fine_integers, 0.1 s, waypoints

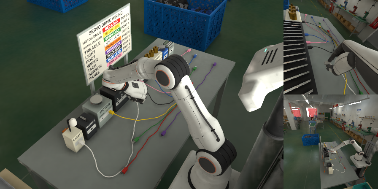R 602 -268 85, 18 -18 -97, -69 -72 0, 1, tips 21 50 176, 24 81 178, 9 64 89, -15 61 80, -31 60 73. Base. Camera -9 609 1095, 40 -62 -67, -84 -54 -1
60183,-26793,8470,28060,-11284,3619,118,2133,4996,17618,2433,8100,17831,935,6388,8907,-1468,6053,7970,-3125,5979,7253,0,0,0

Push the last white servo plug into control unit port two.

61152,-25766,9347,30057,-6083,3811,0,2417,6945,17005,2664,6089,17085,929,6386,8891,-1494,6047,7989,-3045,5929,7343,5,4,0
